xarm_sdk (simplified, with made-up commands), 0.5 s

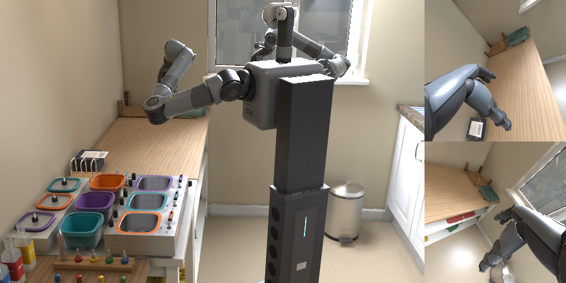R 527 -162 1273, -1 0 -100, 100 0 -1, 96, tips 17 -13 122, 29 106 123, 6 107 125, -18 107 121. L 535 300 1242, -1 0 -100, -100 0 1, 96, tips 17 13 122, 29 -106 123, 6 -107 125, -18 -107 121. Base. Camera -1403 977 1767, 85 -39 -36, -42 -91 1
right.set_servo_cartesian([526.8, -161.9, 1272.8, -179.5, 0.0, 90.0])
right.set_gripper_position(850)
right.move_thumb(16.8, -12.7, 121.9)
right.move_index(29.1, 106.0, 123.5)
right.move_middle(5.6, 107.0, 124.6)
right.move_ring(-18.0, 106.8, 121.1)
left.set_servo_cartesian([534.9, 299.6, 1241.9, 179.5, 0.0, -90.0])
left.set_gripper_position(850)
left.move_thumb(16.8, 12.6, 122.0)
left.move_index(29.1, -106.0, 123.5)
left.move_middle(5.6, -106.9, 124.6)
left.move_ring(-18.0, -107.0, 121.0)
base.move(0.0, 0.0, 0.0)

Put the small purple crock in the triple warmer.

right.set_servo_cartesian([519.1, -162.5, 1276.4, -180.0, 0.0, 90.0])
left.set_servo_cartesian([527.5, 299.0, 1245.6, 180.0, 0.0, -90.0])
base.move(-127.3, -0.1, 0.1)
